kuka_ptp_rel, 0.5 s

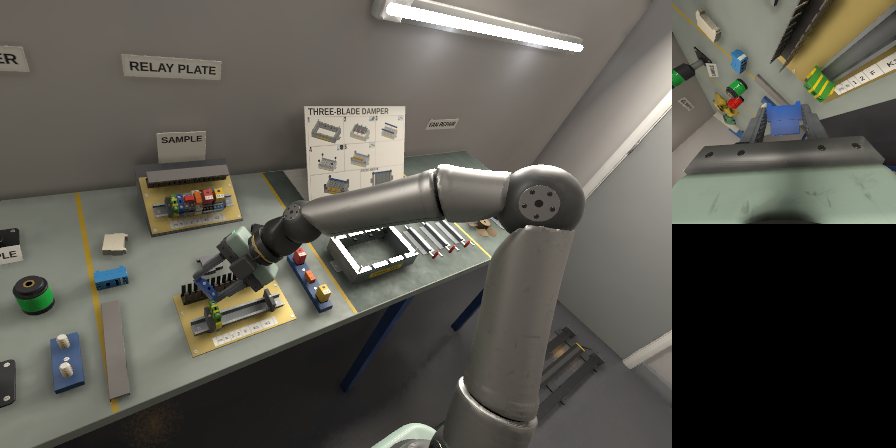R joints 36 30 56 118 29 27 35, 507 217 122, 18 65 -74, -68 -46 -57, 49. Torso joints 475. Camera 95 368 696, 54 -55 -64, -51 -82 26

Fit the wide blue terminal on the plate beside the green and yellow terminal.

PTP_REL {A1 -1.40, A2 1.05, A3 -9.40, A4 -1.33, A5 7.41, A6 12.33, A7 22.05}
GRIP(39.9)
